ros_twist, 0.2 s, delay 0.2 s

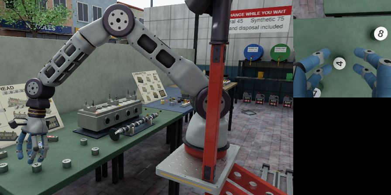R 810 397 61, -1 24 -97, 100 -1 -1, 45, tips 18 -30 147, 18 31 146, -18 30 146, -18 -30 147. Base. Camera 63 796 441, 52 -83 -20, -85 -53 2

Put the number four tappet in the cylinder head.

twist: {linear: {x: -0.019, y: 0.004, z: -0.042}, angular: {x: 0.00, y: 0.00, z: 0.00}}
gripper: {position: 0.045}
thumb: {thumb_x: 0.000, thumb_y: 0.000, thumb_z: 0.000}
index: {index_x: 0.000, index_y: 0.000, index_z: 0.000}
middle: {middle_x: 0.000, middle_y: 0.000, middle_z: 0.000}
ring: {ring_x: 0.000, ring_y: 0.000, ring_z: 0.000}
cmd_vel: {linear: {x: 0.000, y: 0.000}, angular: {z: 0.00}}
